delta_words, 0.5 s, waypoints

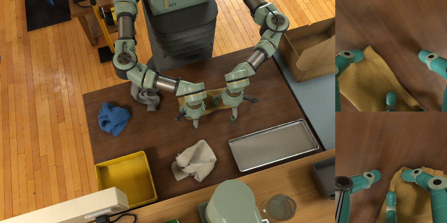R 32 1135 485, 0 100 0, -12 0 99, 41, tips 0 -28 147, 25 14 146, -25 14 147. L 189 1136 532, 0 100 0, 19 0 -98, 100, tips 0 58 146, 50 -29 147, -51 -29 147. Base. Camera 1953, -7 91 42, 100 7 0

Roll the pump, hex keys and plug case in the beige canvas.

R right 4 up 3 near 17 tipaway 0 open 1t500500500i501500500m500500500 L right 5 up 4 near 16 tipaway 0 open 1t500500500i500500500m500500500 B500500500
